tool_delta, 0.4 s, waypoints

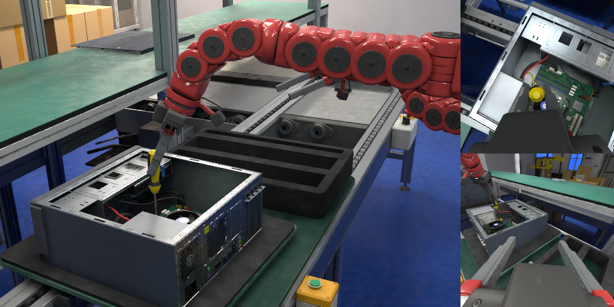R 145 391 1376, -91 32 -28, -28 4 96, 80. L -165 445 1016, -43 91 0, -3 -1 100, 23. Camera 1518, -1 38 92, 100 1 0

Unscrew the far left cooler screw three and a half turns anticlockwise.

R500500501500500500500 L498499500507502480477
